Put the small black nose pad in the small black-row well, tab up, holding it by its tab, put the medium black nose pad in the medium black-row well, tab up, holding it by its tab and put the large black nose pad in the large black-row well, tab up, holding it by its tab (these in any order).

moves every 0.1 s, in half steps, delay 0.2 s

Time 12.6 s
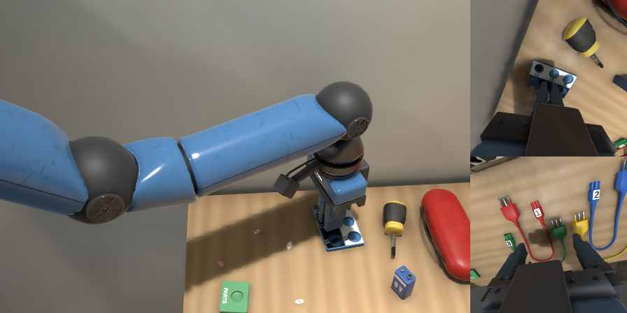C547 R506675284500600500495500400094e435625248 L524684388500600500534500406008e450619356

L520494528500522500500
L520498528500522500500
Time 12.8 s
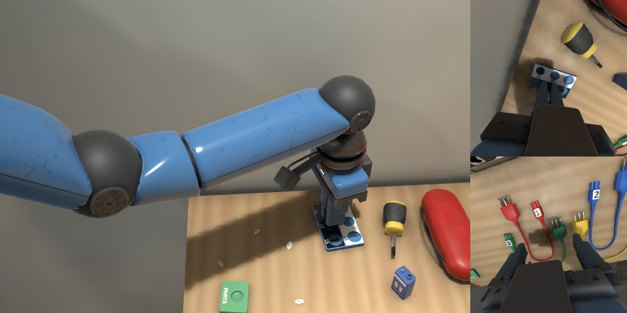C547 R506675284500600500495500400094e435625248 L525683390500600500529500404008e452618357

L517502525500518500500
L510510516500512500500
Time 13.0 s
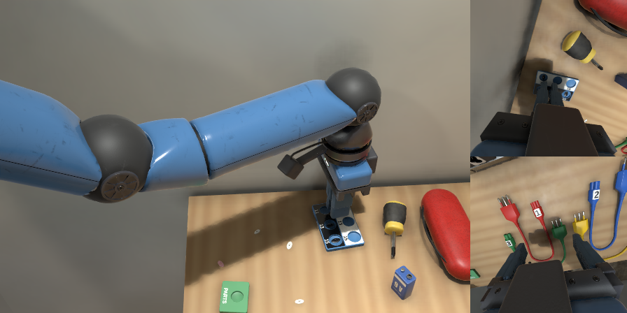C547 R506675284500600500495500400094e435625248 L528683394500600500519500402008e456612360

L506514509502508499500
L503514503
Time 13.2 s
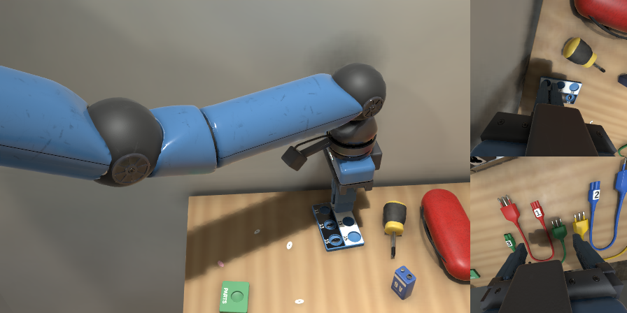C547 R506675284500600500495500400094e435625248 L529684395499600500514500401008e458610361

L501512502
L500508500
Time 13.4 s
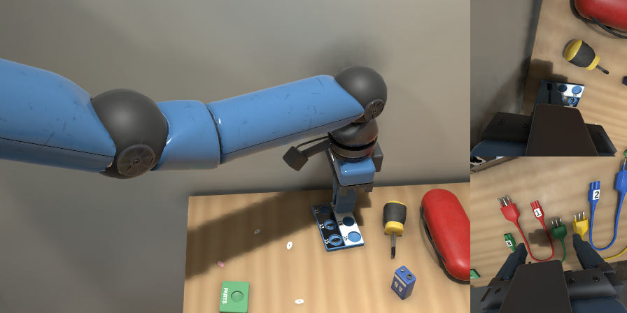C547 R506675284500600500495500400094e435625248 L530685396500600500512500401008e459608362

hold
hold
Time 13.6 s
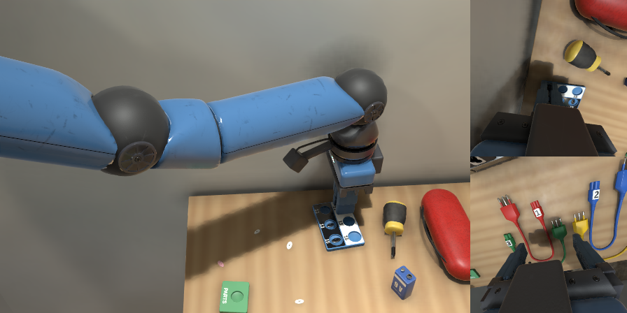C547 R506675284500600500495500400094e435625248 L530686396500600500512500401008e460607363

L498506501498500501492
hold
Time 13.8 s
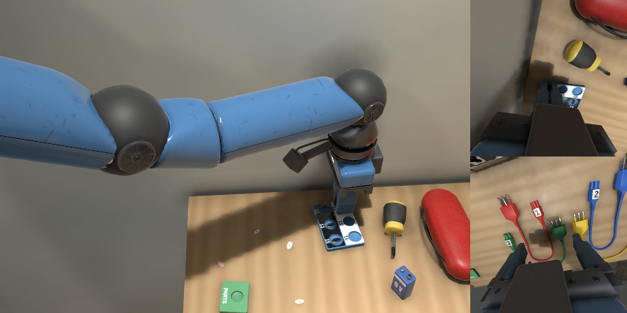C547 R506675284500600500495500400094e435625248 L530686396500600500512500401008e460607363

hold
hold
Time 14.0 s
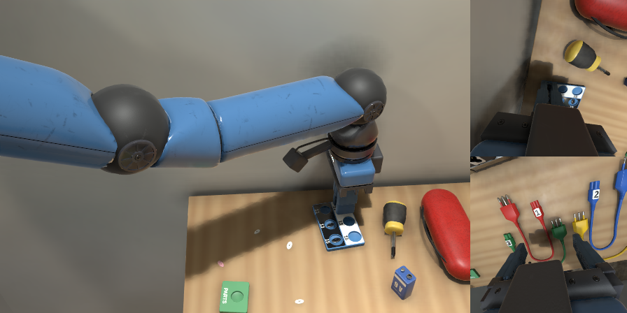C547 R506675284500600500495500400094e435625248 L530686396500600500512500401001e460607363

hold
hold
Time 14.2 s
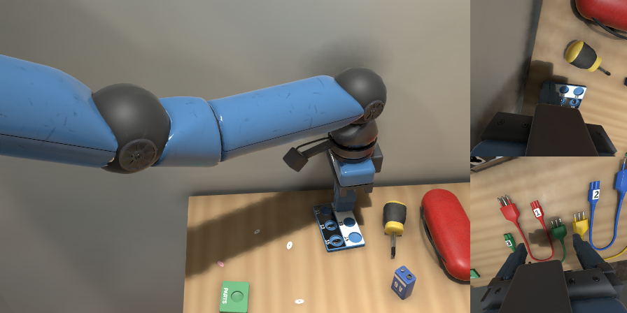C547 R506675284500600500495500400094e435625248 L530686396500600500512500401000e460607363

L498496499
L497486497
L491482496
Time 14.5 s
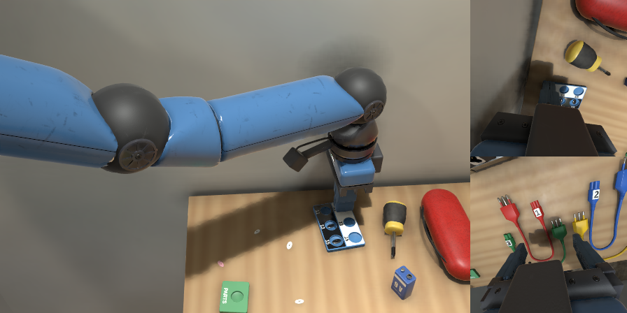C547 R506675284500600500495500400094e435625248 L530686396500600500512500401000e460607363

L482486494
L472492495
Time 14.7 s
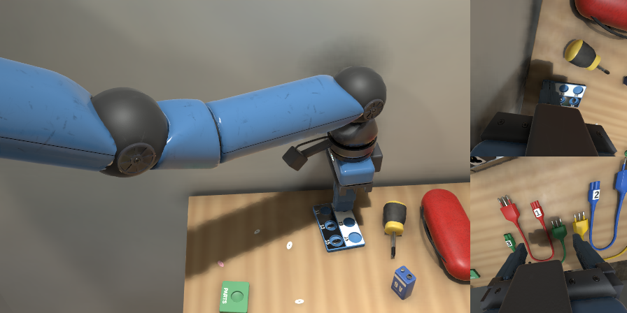C547 R506675284500600500495500400094e436625248 L529684396500600500512500401000e458610362

L469498493
L476506494
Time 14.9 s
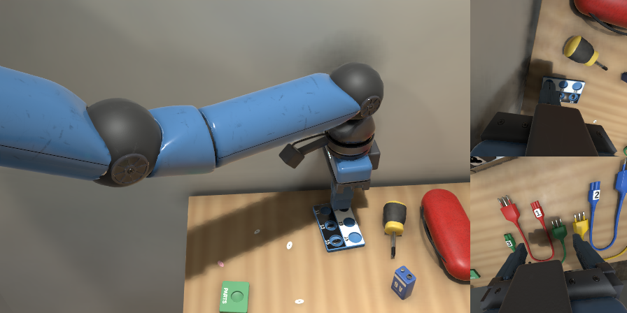C547 R506675284500600500495500400094e436625248 L527683395500600500512500401000e455614361

L487510497
L494510500
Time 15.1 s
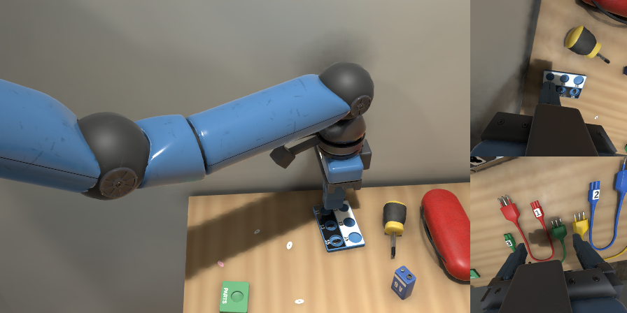C547 R506675284500600500495500400094e435625248 L524683395500600500512500401000e453615360

L498510499
L499508498
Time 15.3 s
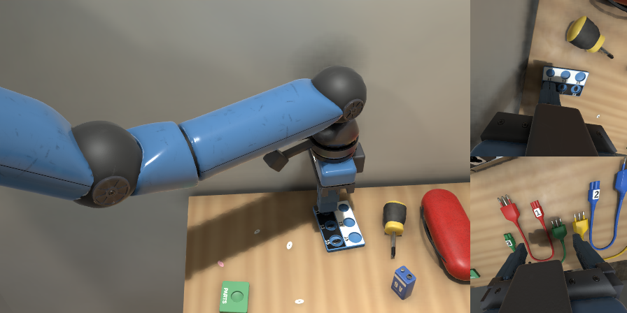C547 R506675284500600500495500400094e435625248 L523684395500600500512500401000e451617359

hold
L500500500
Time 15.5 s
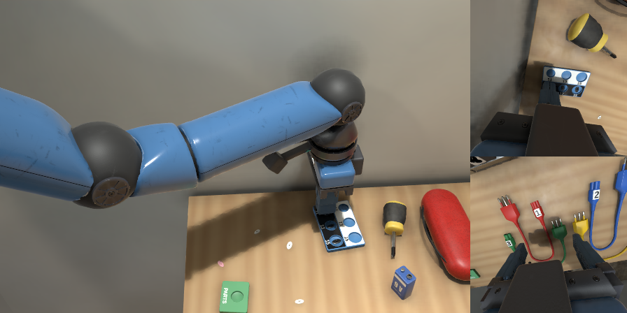C547 R506675284500600500495500400094e435625248 L522685395500600500512500401000e451617359

hold
hold
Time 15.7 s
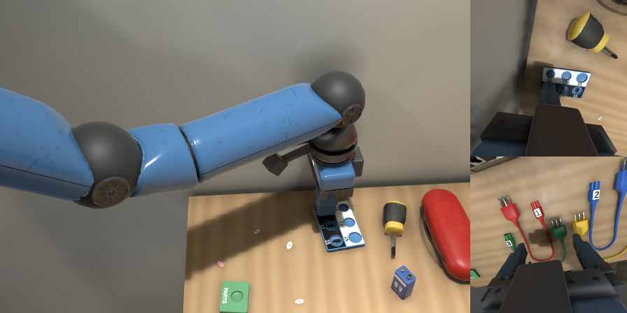C547 R506675284500600500495500400094e435625248 L522686394500600500512500401000e451617359

L500500500500500500510
L500500500500500500509
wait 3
